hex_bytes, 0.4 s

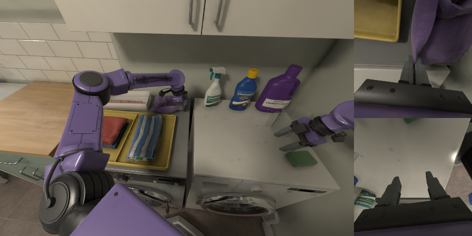R 444 459 302, -36 92 17, -11 14 -98, 56. L 24 503 577, 14 98 16, 10 -17 98, 7. Base. Head 32 46. Camera 572, 0 72 69, 100 0 0

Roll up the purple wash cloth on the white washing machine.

81B81276480182C7F86637D18AC4FA652596892EC2800800800800800
